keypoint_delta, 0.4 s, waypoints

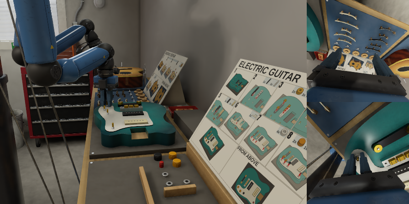R -199 320 1056, 0 100 0, 98 0 -20, 17. L -248 204 1315, 35 93 12, -33 0 94, 94. Base. Camera 1260, 0 28 96, 100 -1 0

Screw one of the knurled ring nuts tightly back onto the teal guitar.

R500500500491500502510500498 L500500500 B500500500
